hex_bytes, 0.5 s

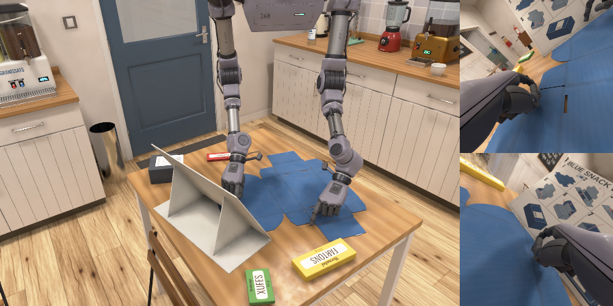R -5 796 994, -6 97 -23, -25 -24 -94, 0, tips 32 78 95, 26 110 121, 5 40 64, -11 37 59, -27 36 55. L 299 808 893, -11 98 -14, 63 17 76, 0, tips 32 -78 95, 26 -110 121, 5 -40 64, -11 -38 59, -27 -36 55. Base. Camera 810, -2 51 86, 100 4 0

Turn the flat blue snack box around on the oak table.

7C185884E800800800FFF8008008008008008008008008008008008008008008007EE8C2832800800800FFF800800800800800800800800800800800800800800800800800800
